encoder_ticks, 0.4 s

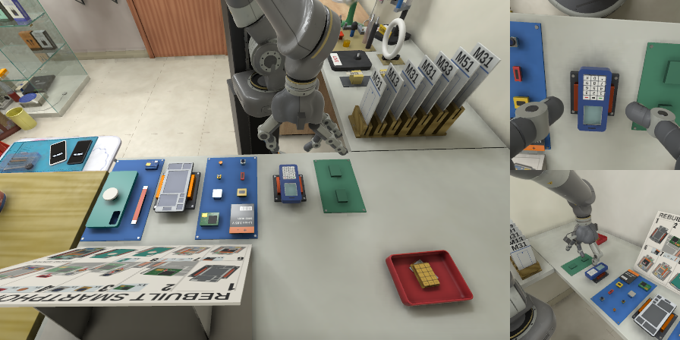R joints 103 25 105 127 -48 73 -75, 418 -69 137, 0 0 -100, 32 95 0, 64, tips 0 -45 171, 30 125 157, 0 43 172, -30 125 157. Torso joints 735. Base. Camera 777 -278 586, -57 17 -80, 33 94 -4
3221,2330,3246,3498,1504,2881,1198,64,0,-45,171,30,125,157,0,43,172,-30,125,157,735,0,0,2048

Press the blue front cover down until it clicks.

done
